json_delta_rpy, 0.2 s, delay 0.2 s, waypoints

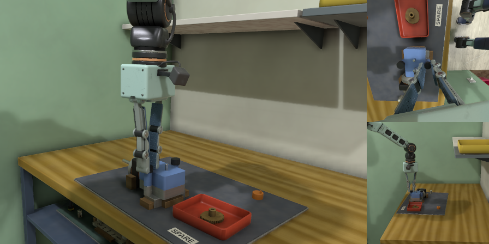R 464 164 96, 0 0 -100, -96 -28 0, 17. Base. Camera 95 -313 288, 68 71 -19, 72 -69 3

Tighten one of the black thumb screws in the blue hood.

{"arm": {"position": {"x": 0.0, "y": -1.0, "z": -1.0}, "rotation": {"roll": 0.0, "pitch": 0.0, "yaw": -28.5}, "grip": 0.00}, "base": {"forward": 0.2, "left": 0.1, "turn_left": 0.0}}
